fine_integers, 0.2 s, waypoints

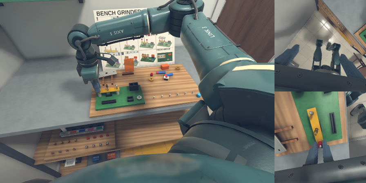R 483 -168 78, 0 -1 -100, -86 51 0, 13. L 376 179 340, 0 0 -100, 0 -100 0, 110. Base. Head -40 46. Camera 91 -52 441, 53 -45 -72, -65 -76 0
48284,-16770,7781,15575,-27208,82,1311,37570,17904,33983,31398,-9,12,11000,0,0,0,-7025,7999

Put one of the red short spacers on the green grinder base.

48265,-16637,7281,15616,-27280,36,2311,37576,17900,33973,31400,-11,9,11000,-2,-4,-1,-7020,7999
